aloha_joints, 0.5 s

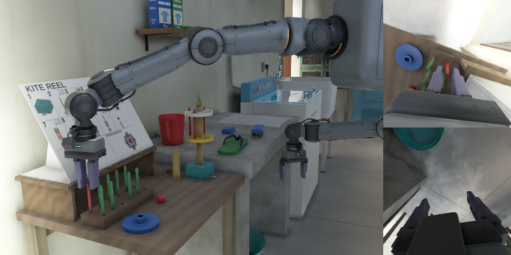R joints 9 -7 -40 76 -2 -87 42, 389 51 599, 0 0 -100, 0 -100 0, 94. L joints -4 93 -78 31 -16 61 41, 46 917 815, 0 0 -100, 58 81 0, 26. Torso joints 338. Base. Camera -897 925 1147, 93 -30 -21, -31 -95 -3
[-0.074, 1.621, -1.366, 0.541, -0.274, 1.063, 0.718, 0.27, 0.157, -0.129, -0.694, 1.323, -0.031, -1.526, 0.735, 1.00, 0.338, 0.000, 0.000, 0.000]

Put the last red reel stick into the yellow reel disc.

[-0.072, 1.621, -1.367, 0.540, -0.274, 1.063, 0.717, 0.00, 0.157, -0.129, -0.694, 1.323, -0.031, -1.526, 0.735, 1.00, 0.338, 0.000, 0.000, 0.000]
